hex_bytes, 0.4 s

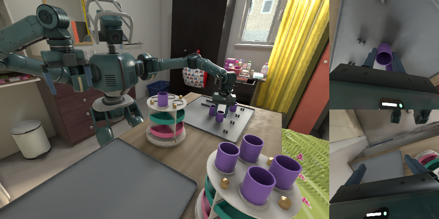R -324 173 506, 0 100 0, 64 0 77, 110. L 317 399 719, 0 100 0, -94 0 33, 41. Base. Camera 1240, 1 46 89, 100 -2 0

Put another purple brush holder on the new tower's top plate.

80080080080080080001084385467C800800800AE5800800800
